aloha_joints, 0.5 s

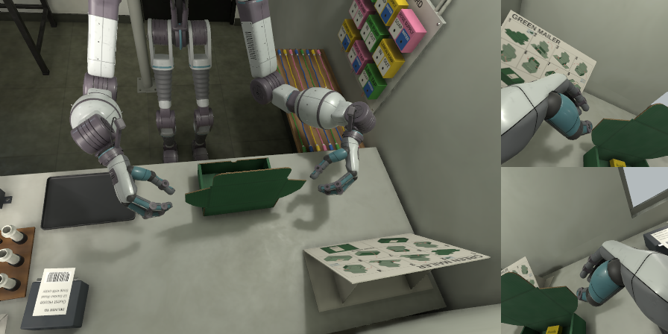R joints 37 13 -3 109 43 -63 50, 765 -105 192, 23 85 -47, 96 -27 -1, 24, tips 22 36 153, 30 80 154, 6 80 155. L joints 41 12 27 97 57 -81 23, 762 359 189, 25 -85 -47, -96 -28 -1, 24, tips 21 -36 153, 30 -80 154, 6 -80 154. Torso joints 509. Base. Camera 1132 -73 1005, -46 23 -86, 19 97 16
[0.721, 0.217, 0.474, 1.701, 0.996, -1.412, 0.400, 0.20, 0.021, -0.036, 0.153, 0.030, -0.080, 0.154, 0.006, -0.080, 0.154, 0.643, 0.235, -0.055, 1.910, 0.755, -1.099, 0.873, 0.20, 0.022, 0.036, 0.153, 0.030, 0.080, 0.154, 0.006, 0.080, 0.155, 0.509, 0.000, 0.000, 0.000]

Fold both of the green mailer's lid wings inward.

[0.710, 0.230, 0.408, 1.714, 1.025, -1.399, 0.426, 0.15, 0.021, -0.040, 0.153, 0.030, -0.076, 0.154, 0.006, -0.076, 0.154, 0.670, 0.213, -0.099, 1.890, 0.747, -1.101, 0.863, 0.15, 0.022, 0.040, 0.153, 0.030, 0.076, 0.154, 0.006, 0.076, 0.154, 0.509, 0.000, 0.000, 0.000]
